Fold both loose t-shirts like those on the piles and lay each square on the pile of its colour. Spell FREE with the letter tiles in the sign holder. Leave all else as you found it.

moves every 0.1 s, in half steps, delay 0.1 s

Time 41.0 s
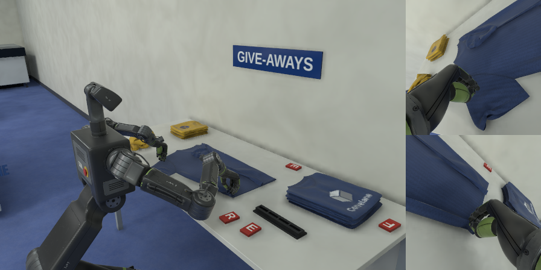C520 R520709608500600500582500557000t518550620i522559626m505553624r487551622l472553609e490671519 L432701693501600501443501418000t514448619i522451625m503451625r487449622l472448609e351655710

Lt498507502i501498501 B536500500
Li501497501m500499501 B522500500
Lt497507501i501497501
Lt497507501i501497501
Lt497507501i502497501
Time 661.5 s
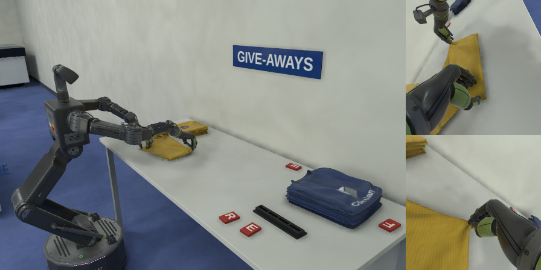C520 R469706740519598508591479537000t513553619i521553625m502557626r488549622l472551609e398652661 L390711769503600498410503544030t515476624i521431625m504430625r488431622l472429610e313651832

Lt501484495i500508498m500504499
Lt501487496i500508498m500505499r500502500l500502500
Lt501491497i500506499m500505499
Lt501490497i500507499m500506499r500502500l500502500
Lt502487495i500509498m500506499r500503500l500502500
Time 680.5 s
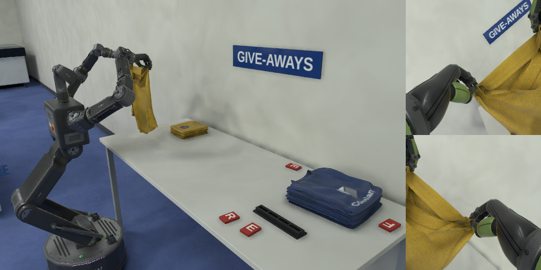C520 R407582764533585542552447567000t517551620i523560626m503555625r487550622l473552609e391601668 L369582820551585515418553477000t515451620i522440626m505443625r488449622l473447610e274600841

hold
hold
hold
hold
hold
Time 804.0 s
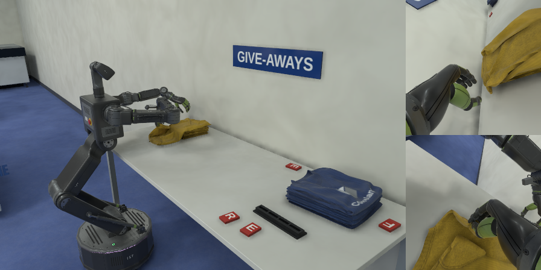C520 R408691817500600500460500592000t512552619i521556626m501557626r487549622l472552610e445645724 L452684884544589511422531554036t515478624i521428625m504428625r487427622l472425609e344653868

L483550520485502479500i500499500l500499500
L485548517485502479500t500501500m500499500r500499500
L489542512485502479500i500499500l500499500
L492528507489502482500
L496512499
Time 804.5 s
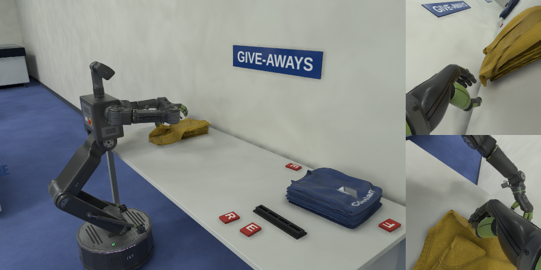C520 R408691817500600500460500592000t512552619i521556626m501557626r487549622l472552610e445645724 L449696889561579498432554549039t515480624i521426625m504426625r487425622l472424609e341667865

L498500496
hold
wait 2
L500496497
L502494497
hold
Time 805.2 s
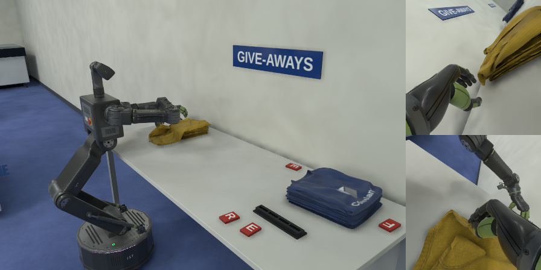C520 R408691817500600500460500592000t512552619i521556626m501557626r487549622l472552610e445645724 L449698889564577496434558548039t515480624i521426625m504426625r487425622l472423609e342669864

hold
hold
L498496499492494504500
L500496500484490508500i500501500r500501500
L503494500481488509500
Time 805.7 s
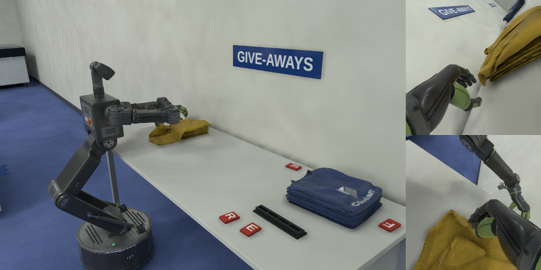C520 R408691817500600500460500592000t512552619i521556626m501557626r487549622l472552610e445645724 L449697889563577495433558546039t515480624i521426625m504426625r487425622l472423609e342669864

L504492498480486507500m500501500l500501500
L504492498481486506500
L501494498482488507500t500499500
L503492500481488509500
L503490500481486509500t500498500i500501500r500501500
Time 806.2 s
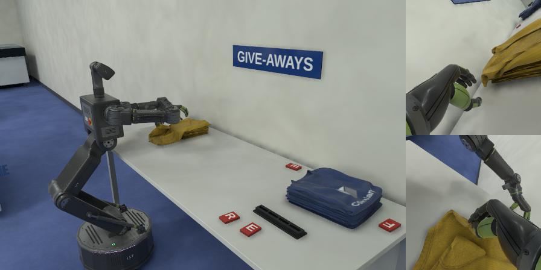C520 R408691817500600500460500592000t512552619i521556626m501557626r487549622l472552610e445645724 L450697889559580488424559527038t515480624i521427625m504427625r487426622l472424609e341668865

L504492498481486509500t500499500
L503492500482486507500t500499500m500501500l500501500e501490506
L504492501481486506500e502488504
L504492501481486506500t500499500i500501500
L506492499481488509500
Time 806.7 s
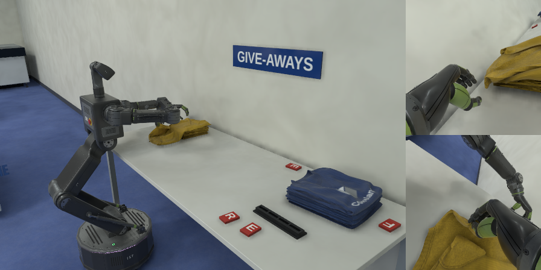C520 R408691817500600500460500592000t512552619i521556626m501557626r487549622l472552610e445645724 L451695890555581481418557506036t515478624i521428625m504428625r487427622l472425609e341666866

L506490499481488509500t500499500r500501500l500501500
L506492499481488509500
L504494498482486507500m500501500
L504494498482486507500
L506494499481488509500t500499500i500501500r500501500l500501500
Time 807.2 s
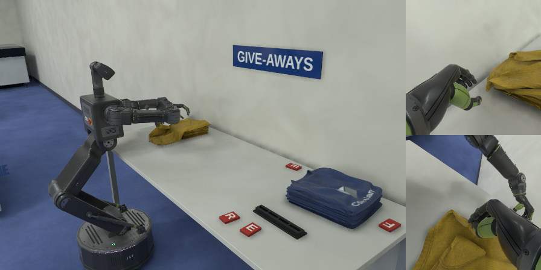C520 R408691817500600500460500592000t512552619i521556626m501557626r487549622l472552610e445645724 L453694890552581473414550486034t515478624i521429625m504428625r487428622l472426609e342664866

L506494499481488509500
L507496498482486507500t500499500
L506496499482486507500m500501500
L508498496482488507500t500499500i500501500r500501500l500501500
L513508485489492505500
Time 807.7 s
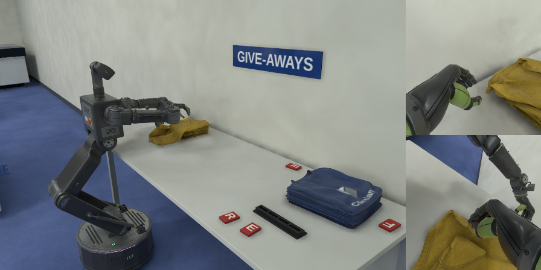C520 R408691817500600500460500592000t512552619i521556626m501557626r487549622l472552610e445645724 L455694890550579465414539467033t515477625i521429625m504429625r487429622l472427609e343661866

L519518477t500498500
L524526471500500500500t500499500m500501500
L523526472
L514516481500500500500
L503502492
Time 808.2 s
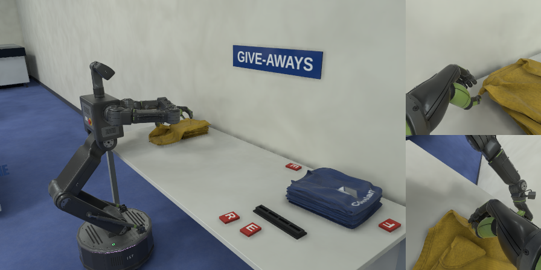C520 R408691817500600500460500592000t512552619i521556626m501557626r487549622l472552610e445645724 L460699885549578462414536463030t515475625i521430625m504430625r487430622l472428609e348663862

hold
hold
hold
hold
L503504492i500501500r500501500l500501500
